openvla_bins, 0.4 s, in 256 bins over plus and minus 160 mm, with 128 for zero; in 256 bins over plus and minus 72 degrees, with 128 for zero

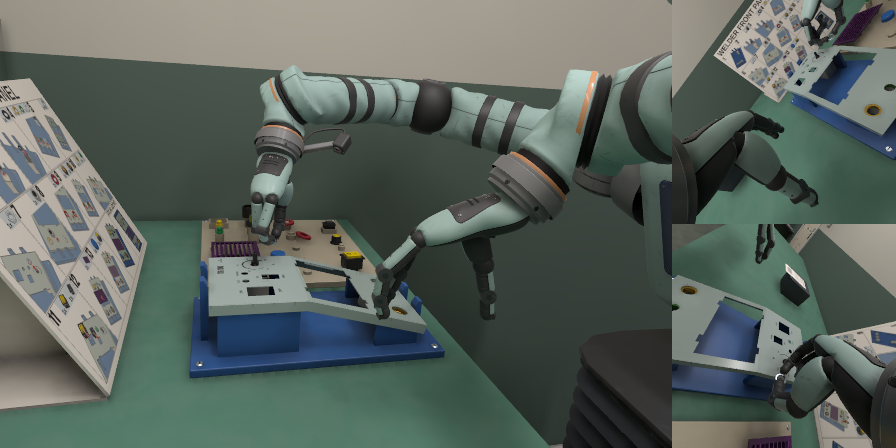R -84 25 641, -6 95 30, -25 27 -93, 4, tips 14 26 91, 15 48 91, 5 38 53. L 90 75 450, -10 95 29, 99 8 9, 81, tips 13 10 103, 17 -88 105, 3 -88 105. Base. Camera 294, 7 -95 -29

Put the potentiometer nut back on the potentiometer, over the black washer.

117 132 101 129 113 123 1 129 129 128 128 128 128 128 128 127 128 128 127 128 128 128 255 128 128 128 128 128 128 128 128 128 128 128 128
